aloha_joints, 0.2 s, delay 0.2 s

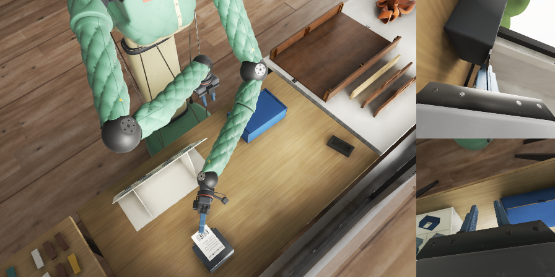R joints 78 21 -121 132 49 -77 120, 404 19 146, 14 0 -99, -3 100 0, 36. L joints 48 0 -88 60 -68 -26 39, 856 -339 80, 74 -67 -9, 13 1 99, 0. Torso joints 901. Base. Camera 1163 -440 1333, -43 25 -87, 57 82 -5
[0.831, 0.008, -1.532, 1.040, -1.183, -0.461, 0.681, 0.00, 1.358, 0.362, -2.120, 2.302, 0.850, -1.344, 2.095, 0.33, 0.901, 0.000, 0.000, 0.000]

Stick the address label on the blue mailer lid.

[0.858, 0.102, -1.529, 1.218, -0.979, -0.481, 0.489, 0.00, 1.358, 0.360, -2.119, 2.303, 0.851, -1.348, 2.098, 0.33, 0.901, 0.000, 0.000, 0.000]
